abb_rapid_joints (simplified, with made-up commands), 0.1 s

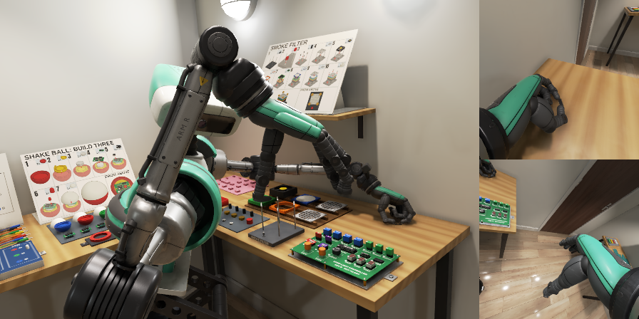R joints -46 77 126 117 104 -113 17, 299 -434 327, 0 -1 -100, 100 0 0, 96, tips 15 -12 123, 21 106 124, 4 106 125, -13 107 122, -28 104 102. L joints 86 31 -70 58 100 -46 9, 725 96 -2, -12 -55 -82, -97 24 -3, 6, tips 18 -31 107, 18 -61 108, 6 -43 68, -10 -40 61, -21 -39 56. Torso joints 137. Base. Camera 190 -928 486, 5 98 -21, 99 -7 -9
T_ROB_R: MoveAbsJ [-45.8,77.3,125.6,116.9,104.4,-113.4,17.3], v10, fine, tool0;
T_ROB_R: g_MoveTo 96.0;
T_ROB_R: Set_thumb [15.0,-12.0,123.1];
T_ROB_R: Set_index [21.1,105.7,124.2];
T_ROB_R: Set_middle [4.0,106.3,125.3];
T_ROB_R: Set_ring [-12.5,106.7,121.6];
T_ROB_R: Set_little [-28.1,104.4,102.2];
T_ROB_L: MoveAbsJ [86.4,31.4,-70.5,58.0,99.7,-45.6,9.3], v10, fine, tool0;
T_ROB_L: g_MoveTo 6.2;
T_ROB_L: Set_thumb [18.0,-31.1,106.6];
T_ROB_L: Set_index [18.1,-61.1,108.2];
T_ROB_L: Set_middle [6.2,-43.3,68.5];
T_ROB_L: Set_ring [-10.0,-40.3,61.4];
T_ROB_L: Set_little [-20.7,-39.3,55.6];
Set_torso [137.3];
Set_base [0.0,0.0,0.0];

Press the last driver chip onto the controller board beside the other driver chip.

T_ROB_L: MoveAbsJ [86.5,31.3,-70.4,58.0,99.7,-45.7,9.4], v10, fine, tool0;
T_ROB_L: g_MoveTo 4.0;
T_ROB_L: Set_thumb [18.0,-32.2,105.4];
T_ROB_L: Set_index [18.5,-58.3,106.9];
T_ROB_L: Set_middle [6.2,-44.3,67.5];
T_ROB_L: Set_ring [-10.0,-41.3,60.2];
T_ROB_L: Set_little [-20.1,-40.0,55.0];
Set_base [-0.1,0.1,0.0];
